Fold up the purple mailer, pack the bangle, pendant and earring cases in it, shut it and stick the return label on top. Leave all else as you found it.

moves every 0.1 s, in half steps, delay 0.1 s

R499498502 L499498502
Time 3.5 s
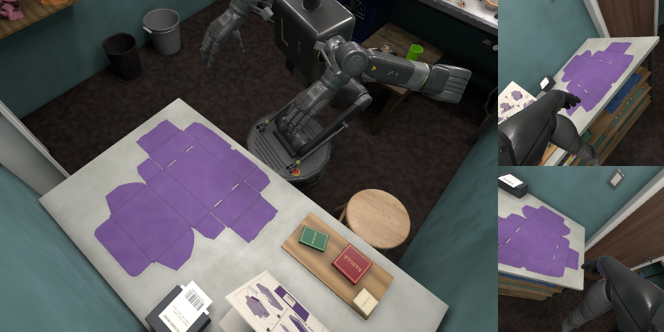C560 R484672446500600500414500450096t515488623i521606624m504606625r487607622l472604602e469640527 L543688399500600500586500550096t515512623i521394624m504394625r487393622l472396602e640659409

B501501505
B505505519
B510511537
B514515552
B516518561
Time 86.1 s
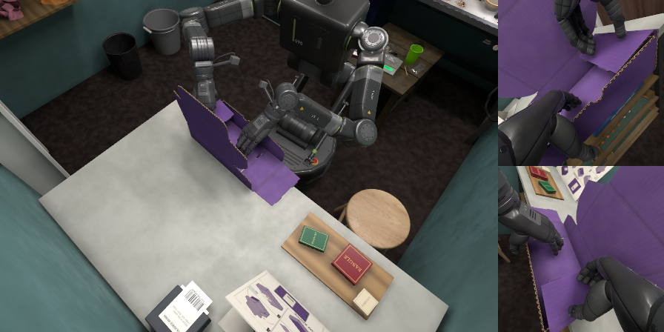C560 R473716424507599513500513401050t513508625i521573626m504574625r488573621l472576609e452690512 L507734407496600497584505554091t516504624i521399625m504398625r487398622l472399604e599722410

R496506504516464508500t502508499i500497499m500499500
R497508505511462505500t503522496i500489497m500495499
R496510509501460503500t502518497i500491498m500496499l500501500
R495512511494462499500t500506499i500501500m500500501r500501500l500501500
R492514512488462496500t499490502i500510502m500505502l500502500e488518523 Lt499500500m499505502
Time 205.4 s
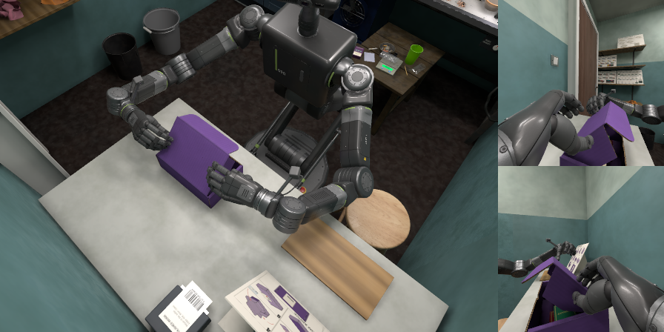C560 R440707393583549473510439421019t515533623i521568625m504567625r488563621l473564609e438721485 L486689358455557569583556508051t515486624i521420625m504420625r488420621l473418610e588712358

Rt500501500i500498500 L488458556478470480500
Rt500499500 L488462556479470483500
Ri500499500 L486464556479470483500
Rt500498500m500500501 L485468553480470481500
L483474552480470481500
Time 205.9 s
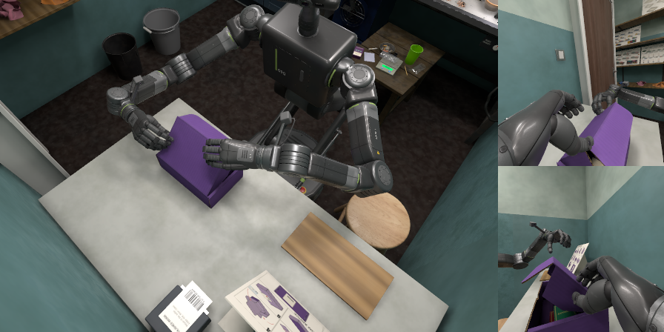C560 R440707393583549473510439421020t515532624i521569626m504567625r488563621l473564609e438721485 L482681370451575545587544521051t515486624i521420625m504420625r488420621l473418610e592697355

Rm500499500 L481480551480470481500
Rm500499499 L478488549478470480500
Rt500499500 L477496547478470480500
Ri500499500 L476504544478470480500
L475508541479470483500e437444514
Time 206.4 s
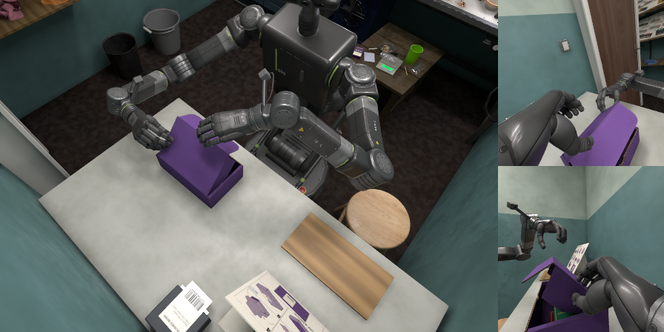C560 R440707393583549473510439421022t515531624i521569626m504568625r488563621l473564609e438721485 L477679380457588519587534536051t515486624i521420625m504420625r488420621l473418610e582683355

Rt500501500 L472512542479470483500e430444519
Rt500503500i500498499 L472514542478470480500
Ri500497499 L471516541478470480500
Rt500502500 L472520538480472481500
Rt500501500i500498500 L474534530483476485500
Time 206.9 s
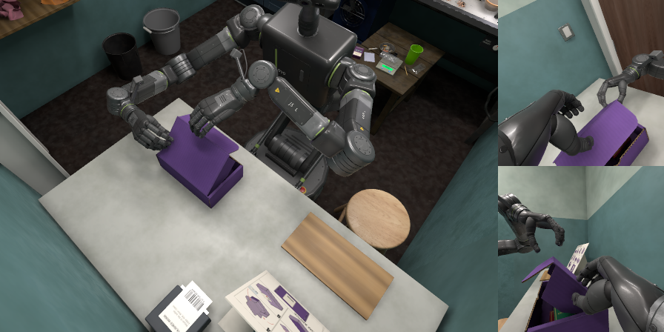C560 R440707393583549473510439421022t515531624i521569625m504568625r488563621l473564609e438721485 L471682388469595496581529551051t515486624i521420625m504420625r488420621l473418610e567672359

Rt499500500 L480550519485482490500t500497500i500503500m500502500r500502500l500502500
Rt500499500 L490558511486488502500t500493500m500501500
Ri500498500 L502556505486496511500t500498500m500502500r500502500l500501500
L505534503490500511500t500494499i500503499l500501500
L504514500t500502500i500501500
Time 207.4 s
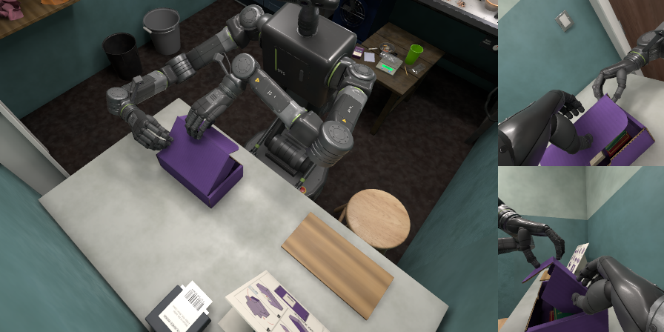C560 R440707393583549473510439421022t515530624i521569626m504567625r488563621l473564609e438721485 L467695392473594479574535557045t515482624i521423625m504422625r488422621l473419610e556673364

Rr500499500 Li500500501
Lt500503500i500500501
hold
Lt500502500i500501499
R491488500t500499500r500501500l499501500 Le503496499
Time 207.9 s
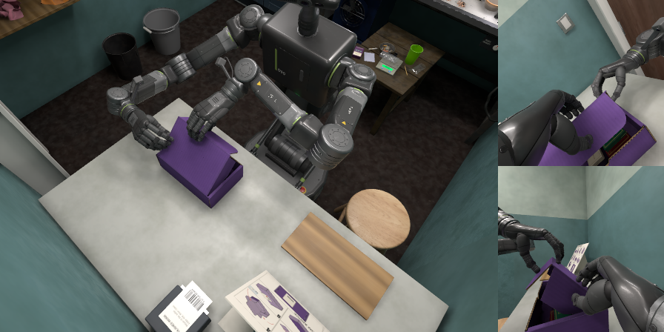C560 R440707393583549473510439421022t515530624i521568626m504567625r488562621l473564609e438721485 L467696392472593478574536557047t515484624i521422626m504423625r488422621l473420609e556673363

R474476498r500502500l499502500
R466474483507504499500t500495500i500501499m500502500r500507500l500506500
R471482459519510498500t500498500i500499499m500499500r500504500l500503500 Lt500499500r500503500l500501500
R484496438530514497500i500498500 Lt500494500i500503500m500501500r500505500l500505500
R494506430535516497500i500501500m500500501 Lt500492500
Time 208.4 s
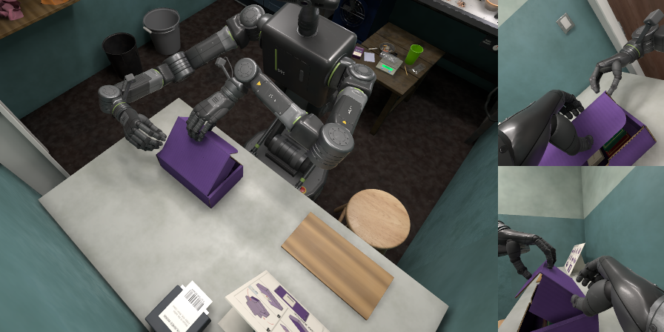C560 R434704388582550473506446416025t515527624i521567625m504567625r488567621l472569609e438711477 L467696392472593478574536557047t515485624i521422625m504423625r488424621l473421609e557673363

R501514429537518498500t500504500i500496500m500496500r500496500l500497500 Li500504500m500501500r500503500
R506518429537520498500t500503500i500499500m500499500r500495500l500495500 Lt500494499i500505500m500502500r500503500l500503500
R515526434537520498500t501508498i500496499m500498499r500495500 Lt500495499m500503500r500503500
R528536438537518498500t500503500i500497500m500495500l500496500e519476467 Lt500497499l500503500
R543550445537518498500t500502500m500496500r500495500l500495500 Lt500499500r500502500
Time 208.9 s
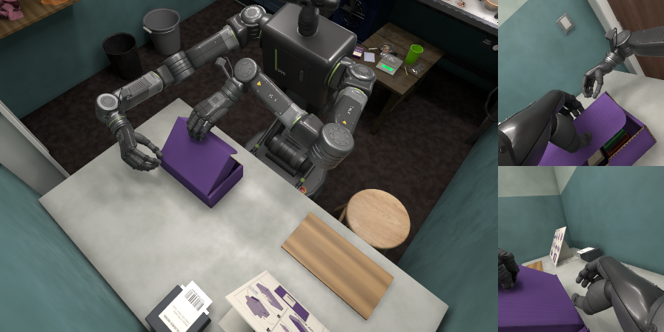C560 R435709371580555478491474404016t516533623i521564625m504564625r488562621l472564609e442703466 L467696392472593478574536557038t515477624i521424626m504426625r488429621l473427609e557673363

R552560450537518498500t499500501i500498501m500496500l500495500 Lt500501500
R553562466530516497500t499502500i500496500m500495500r500495500l500495500
R547556485521512499500t500503500i500495500r500495500l500495500
R532540503512506499500t500504500i500495500m500495500r500495500l500495500 Lt500501500i500502499
Ri500495500m500495500r500495500l500496500
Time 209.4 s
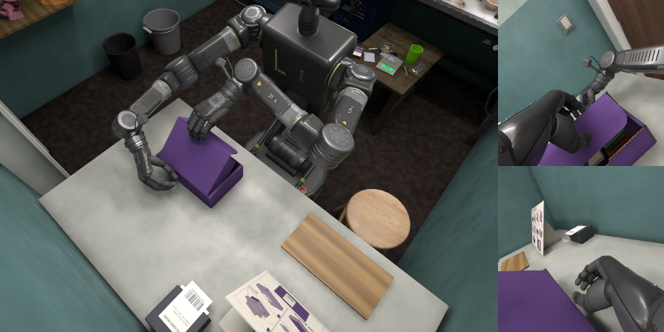C560 R446724362579559483479499402006t515536624i521558625m504557625r488555622l472556609e443708466 L467696392472593478574536557038t515479624i521425625m504426625r488431621l473428610e557673364

R507502504t500502501i500495500m500495500 Lt500501500
Rt500502501i500495500m500496500 Lm500499500
Rt500504500i500496500
Rt500503499i500498499
Rt501509497i499495498m500497499
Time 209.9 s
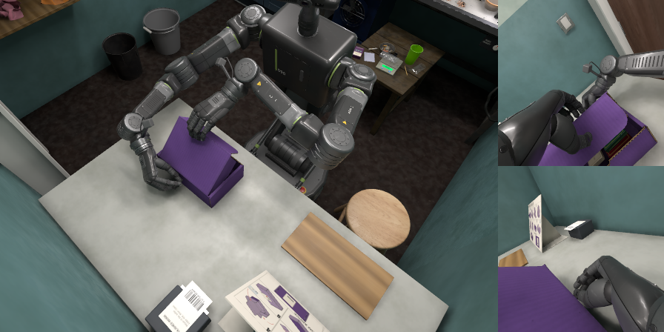C560 R447725363579559483479500402000t515540625i521552626m504551625r488551622l472553609e443708466 L467696392472593478574536557039t515480624i521426625m504426625r488431621l473428610e557673363

R500498500t502515495i499491497m501496498
R498498499t501513495i499492497
Rt501503499i500497499m500499500
Rt501502499m499500500
Rt500502499
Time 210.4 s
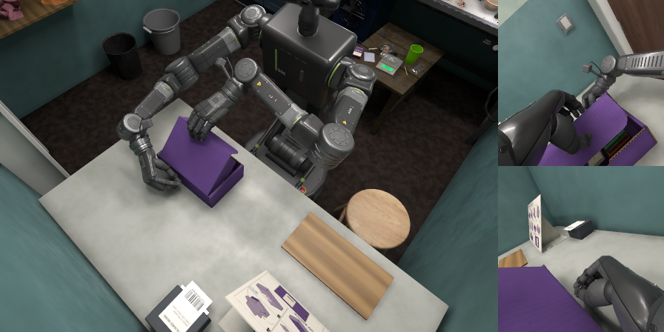C560 R447725362579559483479500402000t515542624i521552626m504550625r488551622l472553609e443708466 L467696392472593478574536557040t515480624i521426625m504425625r488431621l473428610e557673363

Rm500499499
L504502502498500504500
L506510501490500515500
L510522503481500524500i500500501
L512528504476500531500t500501501r500498500l500498500
L510530503475500532500r500496500l500496500
